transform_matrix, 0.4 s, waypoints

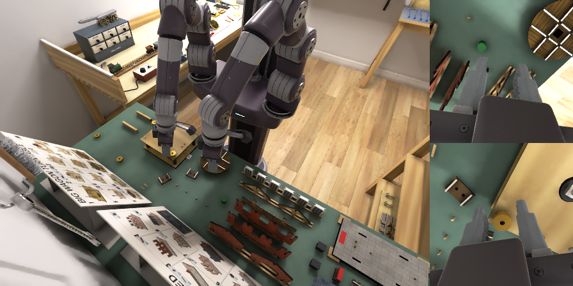R 425 -86 864, 9 -12 -99, -79 -62 0, 36. L 416 131 942, -1 0 -100, -92 -39 0, 34. Base. Camera 731 349 1508, -52 -36 -77, -58 82 1
right matrix: 0.610 -0.787 0.092 0.425 -0.778 -0.617 -0.120 -0.086 0.151 0.002 -0.988 0.864; gripper: 0.036
left matrix: 0.393 -0.920 -0.005 0.416 -0.920 -0.393 0.001 0.131 -0.003 0.004 -1.000 0.942; gripper: 0.034
base: 0.000 0.000 0.000

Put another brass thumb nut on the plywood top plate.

right matrix: 0.875 -0.480 0.055 0.471 -0.476 -0.877 -0.069 -0.163 0.082 0.034 -0.996 0.875; gripper: 0.039
left matrix: 0.392 -0.920 -0.006 0.417 -0.920 -0.392 0.003 0.130 -0.005 0.004 -1.000 0.942
